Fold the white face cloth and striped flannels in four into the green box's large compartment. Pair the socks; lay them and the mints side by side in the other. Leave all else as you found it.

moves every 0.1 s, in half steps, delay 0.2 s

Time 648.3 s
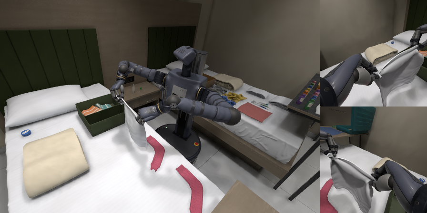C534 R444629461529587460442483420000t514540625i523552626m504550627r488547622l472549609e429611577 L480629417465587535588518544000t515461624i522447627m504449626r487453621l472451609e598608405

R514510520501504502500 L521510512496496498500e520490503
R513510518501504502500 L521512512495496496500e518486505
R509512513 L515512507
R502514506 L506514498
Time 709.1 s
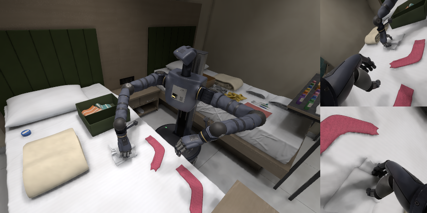C534 R454700420475591534553542427049t515515624i521579625m504579625r488579622l472581609e449627496 L540654384483599499598517503038t515480624i521427625m504427625r487426622l473424609e643618417

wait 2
Rt500506500i500495500m500495500r500495500l500496500
hold
Rr500495500l500496500
Rt500504500i500495500m500496500r500495500l500496500
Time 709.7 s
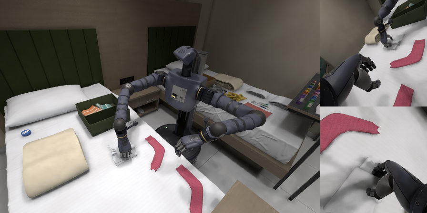C534 R454701420475591534553542427047t515516624i521578625m504578625r488578622l472580609e448628496 L540654384483599499598517503038t515480624i521427625m504427625r487426622l473424609e643618417

Rt500504500m500496500r500494500l500496500
Rt500504500i500495500m500496500r500494500l500496500
Rt500504500i500495500m500496500r500494500l500496500
Rt500504500i500495500m500496500r500494500l500495500
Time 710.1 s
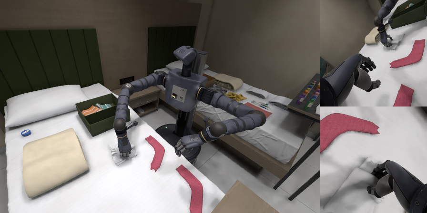C534 R454701420475591534553542427035t515522624i521571625m504572625r488571622l472575609e448628496 L540654384483599499598517503038t515480624i521427625m504427625r487426622l473424609e643618417

Rt500504500i500495500m500496500r500494500l500495500
Rt500505500i500495500m500496500r500494500l500495500
Rt500505500i500495500m500496500r500494500l500494500
Rt500505500i500495500m500496500r500494500l500494500
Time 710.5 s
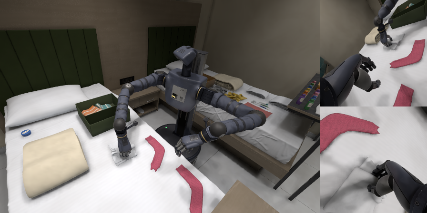C534 R454701420475591534553542427025t515526625i521565625m504567625r488564622l472569609e448628496 L540654384483599499598517503038t515480624i521427625m504427625r487426622l473424609e643618417

Rt500505500i501495500m500496500r500494500l500494500
Rt500506500i501495500m500496500r500494499l500494500
Rt500506500i500494500m500496501r500494499l500494500
Rt500507499i500494499m500495500r500494500l500494500
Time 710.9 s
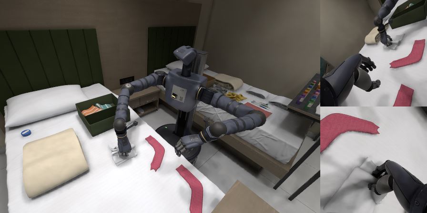C534 R454701420475591534553542427015t515531625i521560626m504562625r488557622l472562610e448628496 L540654384483599499598517503038t515480624i521427625m504427625r487426622l473424609e643618417

Rt500508499i500493499m500495500r500495500l501494500
Rt500504499i500493499m500494500r500495500l501494500
Ri499493499m500494500l501494500
Ri499498499m500493499
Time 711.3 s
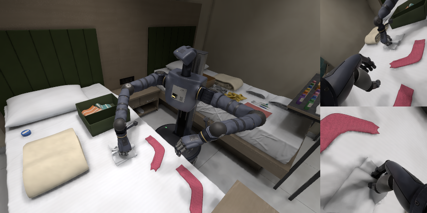C534 R454701420475591534553542427009t515533626i522556626m504558626r487550622l472554610e448628496 L540654384483599499598517503038t515480624i521427625m504427625r487426622l473424609e643618417

Rm500493499
Rt500508498i500498499m500495499
Rt501523493i499487496m501495497
Rt504538484i498479492m501491494
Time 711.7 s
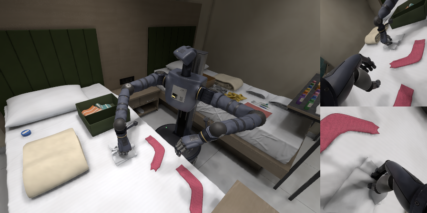C534 R454701420475591534553542427008t515531626i521555626m504553627r487547622l473549610e448628496 L540654384483599499598517503038t515480624i521427625m504427625r487426622l473424609e643618417

Rt506547475i497474487m501488492
Rt506546475m501487493
Rm501487493
R498498501
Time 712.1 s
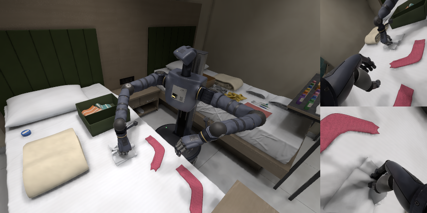C534 R454701420475591534553542427004t516533626i522552626m504553626r487547622l473548610e448628496 L540654384483599499598517503038t515480624i521427625m504427625r487426622l473424609e643618417

R498498501497500500500
R500500503
R500500503499500498500
R498500501499500498500
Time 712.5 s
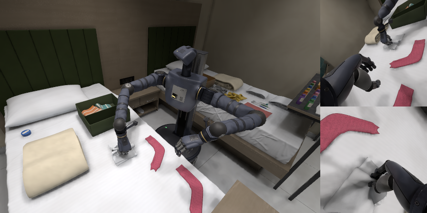C534 R454701420475591533553541426003t516534625i522552626m505553626r487547622l473548610e448628497 L540654384483599499598517503038t515480624i521427625m504427625r487426622l473424609e643618417

R498502501499500498500
R500502500499500498500
R501502502499500498500e498496501
R500502503497500500500e495496506
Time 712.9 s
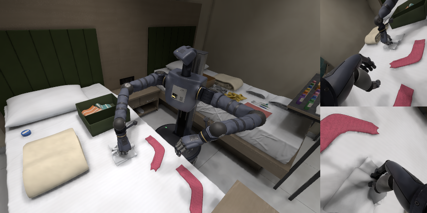C534 R454701421476592532554540426003t516535625i522552626m505553626r487547622l473548610e447628498 L540654384483599499598517503038t515480624i521427625m504427625r487426622l473424609e643618417

R498500501497500500500e495500506
R498502501499500498500e498500504
R498502501499500498500
hold
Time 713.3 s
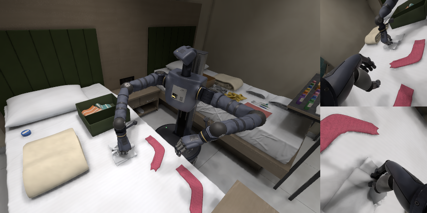C534 R454701421477592531554538425003t516535625i522552626m505553626r487547622l473548610e446628499 L540654384483599499598517503038t515480624i521427625m504427625r487426622l473424609e643618417

hold
hold
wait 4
R498494501495498496500
R498486504491498494500
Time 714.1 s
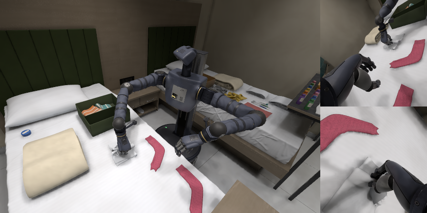C534 R454702421478593530554538425003t516535625i522553626m505553626r487547622l473548610e446627499 L540654384483599499598517503038t515480624i521427625m504427625r487426622l473424609e643618417

R496482505490498493500
R496482505490500493500
R498482504490500493500
R497482502490498493500
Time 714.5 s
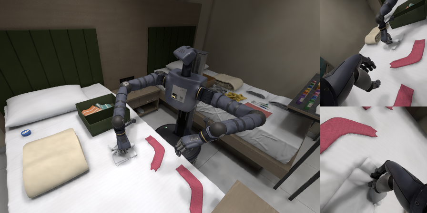C534 R453699421481595525557531424003t516535625i522553626m505553626r487547622l473548610e443627502 L540654385483599499598517503038t515480624i521427625m504427625r487426622l473424609e643618417

R495480503493498493500
R496478505493498493500
R495476506491500494500
R496476508491500494500
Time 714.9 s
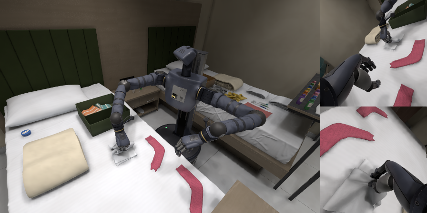C534 R453696422485597519558524422003t516535625i522553626m505553626r487548622l473548610e439627507 L540654384483599499598517503038t515480624i521427625m504427625r487426622l473424609e643618417

R495476506493500493500i496474487
R496478505493498493500
R496478505491498491500e487494519
R495478506491500491500
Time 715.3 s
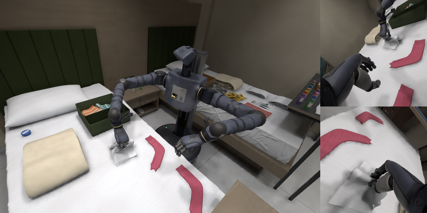C534 R452690423490599512560515421003t516536625i522553626m505553626r487548622l473548610e436626512 L540654385483599499598517503038t515480624i521427625m504427625r487426622l473424609e643618417

R495476506491500494500
R496476505491500494500
R496476505493498493500
R495478506493498493500
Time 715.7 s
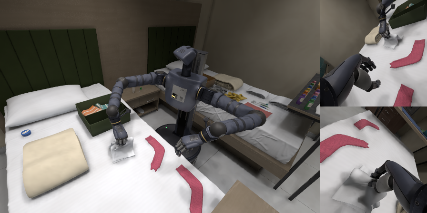C534 R451686424496600505561507421003t516536625i522554627m505553626r487548622l473548610e434625517 L540654384483599499598517503038t515480624i521427625m504427625r487426622l473424609e643618417

R498488504
hold
hold
hold
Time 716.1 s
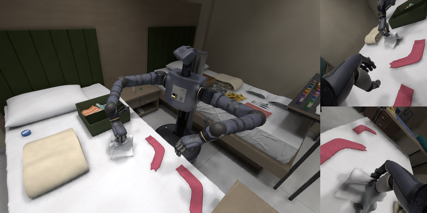C534 R450681425500600500562500421003t516536625i522554627m505553627r487548622l473548610e432626520 L540654385483599499598517503038t515480624i521427625m504427625r487426622l473424609e643618417

hold
hold
hold
R500498500
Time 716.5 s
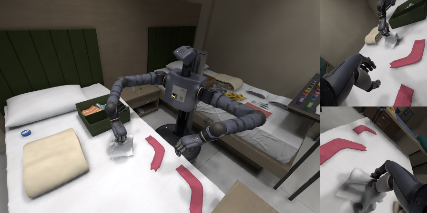C534 R450681425500600500562500421003t516536625i522554627m505553627r487548622l473548610e432626520 L540654384483599499598517503038t515480624i521427625m504427625r487426622l473424609e643618417

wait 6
R500484503497506500500
R499468506497510500500
R499460506499510498500
R499460506499510498500
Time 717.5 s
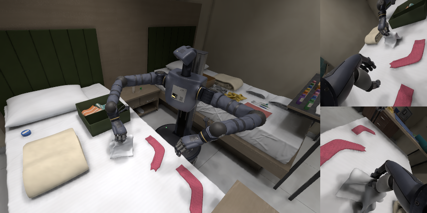C534 R450679425500600499560499420003t516536625i522554627m505553627r487548622l473548610e432625521 L540654384483599499598517503038t515480624i521427625m504427625r487426622l473424609e643618417

R499460506499512498500e496470515
R499460506499512498500
R500460507499512498500
R499460506500510500500
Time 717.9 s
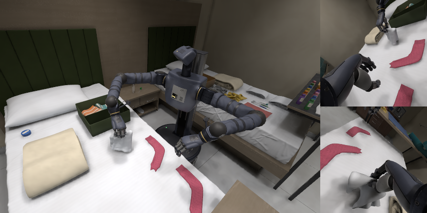C534 R450671426501600498553498415003t516536625i522554627m505554627r487548622l473548610e431620524 L540654384483599499598517503038t515480624i521427625m504427625r487426622l473424609e643618417

R499460506497510500500
R499464506497510500500
R501478504
R500492500500502500500
